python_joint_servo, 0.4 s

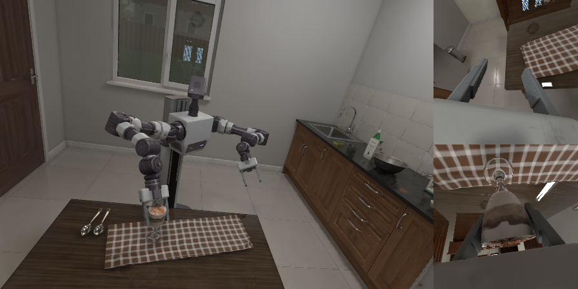R joints -3 109 -3 100 -51 0 -57, 493 -591 151, 53 -16 -83, 29 96 0, 72. L joints 89 26 -80 117 -55 -46 -86, 607 -44 197, 75 -48 -46, -67 -55 -50, 70. Torso joints 581. Camera 1066 -1094 832, -54 75 -38, 76 63 18
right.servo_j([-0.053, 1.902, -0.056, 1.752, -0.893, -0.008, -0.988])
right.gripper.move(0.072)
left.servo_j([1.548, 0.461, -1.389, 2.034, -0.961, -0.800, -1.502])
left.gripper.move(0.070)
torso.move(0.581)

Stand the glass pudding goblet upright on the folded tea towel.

right.servo_j([-0.211, 1.946, 0.081, 1.868, -0.790, 0.045, -1.060])
right.gripper.move(0.061)
left.servo_j([1.548, 0.461, -1.389, 2.035, -0.960, -0.801, -1.502])
